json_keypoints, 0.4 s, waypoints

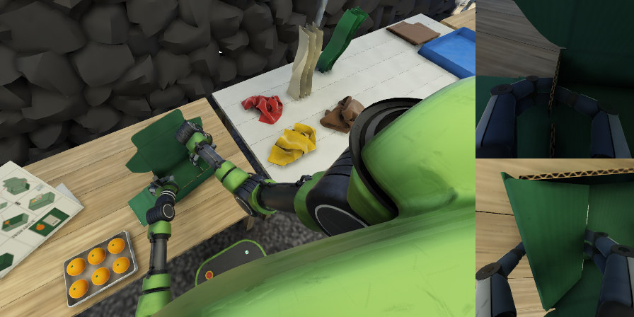R 584 -115 842, -3 15 -99, -25 96 15, 80, tips 0 -49 145, 12 48 146, -12 49 147. L 573 112 842, 81 25 -53, 27 -96 -3, 0, tips 0 5 127, 12 -8 131, -12 -9 129. Base. Head -29 60. Camera 90 -32 1669, 43 -24 -87, -48 -88 0
{"right": {"points": [587.4, -132.9, 960.9, 596.5, -163.2, 834.8, 572.0, -67.3, 849.7], "thumb": [0.0, -48.7, 145.2], "index": [11.5, 48.0, 146.5], "middle": [-11.5, 49.1, 146.6]}, "left": {"points": [476.0, 82.9, 906.1, 575.8, 102.8, 841.8, 570.3, 122.0, 842.3], "thumb": [0.0, 5.4, 127.3], "index": [11.5, -7.5, 131.1], "middle": [-11.5, -8.5, 129.4]}, "base": [0.0, 0.0, 0.000], "head": [-0.500, 1.052]}

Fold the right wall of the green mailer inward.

{"right": {"points": [581.4, -100.1, 946.5, 596.4, -159.0, 831.7, 572.2, -63.1, 822.3], "thumb": [0.0, -48.5, 145.6], "index": [11.5, 47.1, 146.5], "middle": [-11.5, 48.7, 146.4]}, "left": {"points": [475.2, 82.5, 900.5, 576.0, 102.5, 837.7, 570.5, 121.8, 838.3], "thumb": [0.0, -10.0, 116.5], "index": [11.5, 6.1, 122.3], "middle": [-11.5, 9.4, 115.9]}}
